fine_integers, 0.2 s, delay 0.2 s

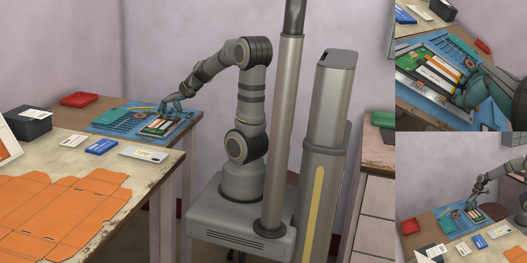R 386 -171 14, 3 17 -99, 100 -6 2, 5, tips 15 26 91, 15 52 92, 5 36 60. Base. Camera -214 1134 581, 32 -86 -39, -93 -36 3
38615,-17101,1443,-22099,-20746,-2040,501,1483,2642,9069,1532,5193,9194,515,3613,5994,0,0,0

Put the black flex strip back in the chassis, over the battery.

38663,-17065,1837,-22100,-20745,-2039,568,1489,2610,9074,1511,5280,9224,516,3625,5982,5,-16,0
